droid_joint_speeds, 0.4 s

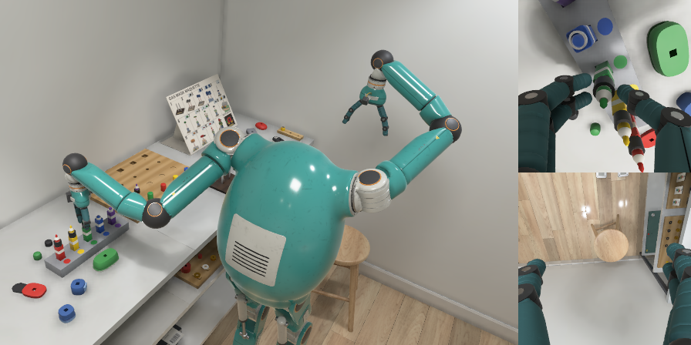R joints 115 51 -52 99 119 -115 -6, 361 -89 1233, 0 0 -100, 0 100 0, 126, tips 0 -75 146, 12 74 147, -12 74 147. L joints -51 14 97 88 -120 110 147, -337 590 895, 1 0 -100, -47 -88 0, 27, tips 0 22 146, 12 -22 147, -12 -21 147. Torso joints 475. Base. Camera -1047 -434 1896, 74 39 -55, 52 -85 9

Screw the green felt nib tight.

[0.00, 0.00, 0.00, 0.00, 0.00, 0.00, 0.00, 0.00, 0.000, 0.000, 0.000, 0.000, 0.000, 0.000, 0.000, 0.000, 0.000, 0.00, 0.00, 0.00, 0.00, 0.00, 0.00, 0.01, 0.87, 0.000, -0.009, 0.000, 0.000, 0.012, 0.000, 0.000, 0.014, 0.000, 0.000, 0.000, 0.000, 0.000]
